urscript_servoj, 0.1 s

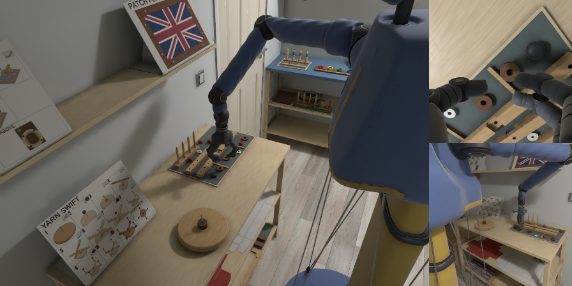R joints 86 43 -122 106 -57 -12 121, 652 -273 78, 0 0 -100, 88 48 0, 35, tips 0 -29 158, 15 28 160, -15 28 160. Torso joints 937. Base. Camera 282 993 1112, 25 -78 -58, -96 -28 -4
servoj([1.4971, 0.7532, -2.1252, 1.8545, -1.0002, -0.2130, 2.1200])
rq_move(196)
set_thumb([0.000, -0.029, 0.158])
set_index([0.015, 0.028, 0.160])
set_middle([-0.015, 0.028, 0.160])
set_torso([0.937])
set_base([0.000, 0.000, 0.0000])

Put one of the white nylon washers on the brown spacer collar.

servoj([1.5013, 0.8504, -2.1572, 1.8578, -0.9648, -0.2139, 2.0460])
rq_move(195)
set_thumb([0.000, -0.030, 0.158])
set_index([0.015, 0.029, 0.160])
set_middle([-0.015, 0.029, 0.160])
set_base([0.000, 0.000, -0.0001])
